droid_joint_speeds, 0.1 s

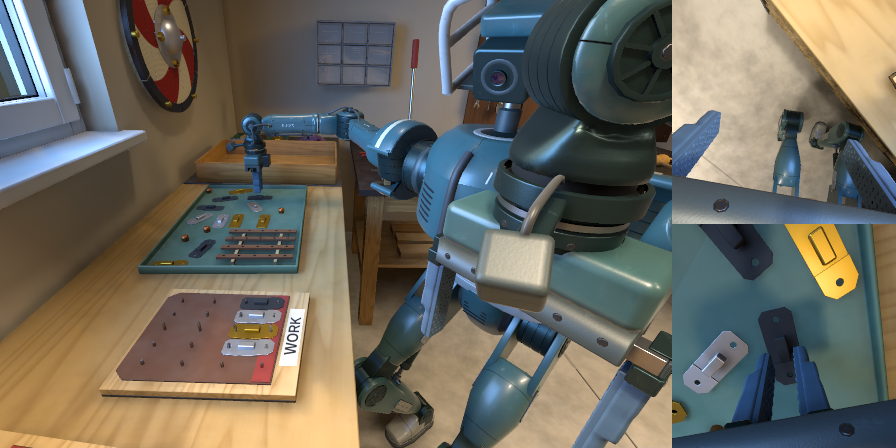R joints 79 110 -81 80 -86 89 7, 214 -693 47, 0 0 -100, -60 -80 0, 19. L joints 143 47 -119 99 -55 97 -135, 415 243 250, 0 0 -100, 0 -100 0, 110. Torso joints 243. Base. Camera 613 307 455, -52 -72 -46, -82 58 2

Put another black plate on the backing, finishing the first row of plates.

[0.00, 0.01, -0.05, 0.03, 0.01, -0.06, 0.01, 0.83, 0.00, 0.00, 0.00, 0.00, 0.00, 0.00, 0.00, 0.00, 0.000, 0.000, 0.000, 0.00]
